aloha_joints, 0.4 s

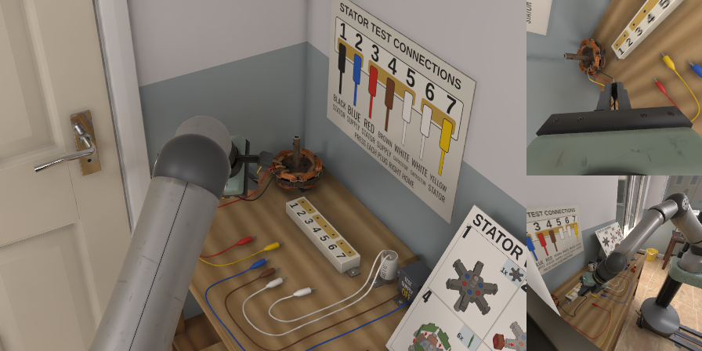R joints 52 51 24 79 108 -32 142, 601 -500 942, 31 -56 -77, -69 42 -59, 10. Torso joints 528. Camera -467 28 1859, 71 -37 -60, -47 -88 -2
[0.905, 0.889, 0.420, 1.374, 1.887, -0.557, 2.484, 0.09, 0.528]

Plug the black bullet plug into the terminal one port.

[1.113, 1.026, 0.625, 1.132, 2.275, -0.579, 2.553, 0.00, 0.528]
